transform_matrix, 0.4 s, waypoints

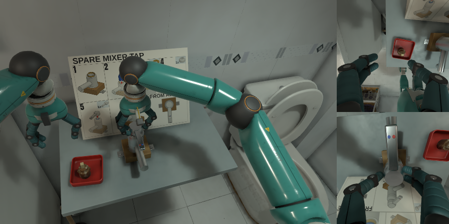R 556 29 979, 3 -3 -100, 2 100 -3, 42, tips 0 -29 145, 12 29 146, -12 31 146. L 536 254 1028, 0 0 -100, -2 -100 0, 65, tips 0 42 145, 12 -41 146, -12 -40 146. Camera 77 139 1583, 63 -28 -73, -32 -94 9
right matrix: -0.999 0.018 0.030 0.556 0.018 0.999 -0.029 0.029 -0.030 -0.029 -0.999 0.979; gripper: 0.042; thumb: 0.000 -0.029 0.145; index: 0.012 0.029 0.146; middle: -0.012 0.031 0.146
left matrix: 1.000 -0.023 0.003 0.536 -0.023 -1.000 0.004 0.254 0.003 -0.004 -1.000 1.028; gripper: 0.065; thumb: 0.000 0.042 0.145; index: 0.012 -0.041 0.146; middle: -0.012 -0.040 0.146

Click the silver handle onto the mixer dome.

right matrix: -0.999 0.022 0.033 0.555 0.021 0.999 -0.028 0.028 -0.034 -0.028 -0.999 0.995; gripper: 0.057; thumb: 0.000 -0.037 0.145; index: 0.012 0.036 0.146; middle: -0.012 0.038 0.146
left matrix: 1.000 -0.014 -0.001 0.536 -0.014 -1.000 0.000 0.253 -0.001 0.000 -1.000 1.029; gripper: 0.066; index: 0.012 -0.040 0.146
